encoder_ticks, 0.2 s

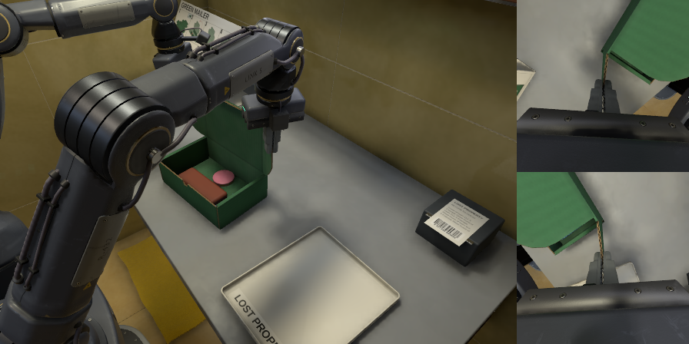R joints -16 34 -8 61 -11 84 -51, 566 -171 194, 6 9 -99, 88 -48 1, 2. L joints -12 37 6 58 -18 86 -46, 573 141 193, 5 -10 -99, -89 -45 0, 2. Torso joints 413. Base. Camera 131 -570 623, 54 54 -65, 70 -71 -1
1866,2440,1960,2737,1925,3007,1467,2,1916,2474,2113,2703,1839,3030,1523,2,413,0,0,2048

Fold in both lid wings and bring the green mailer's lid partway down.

1833,2424,1932,2773,1930,2989,1614,0,1886,2452,2086,2747,1843,3007,1668,0,413,0,0,2048
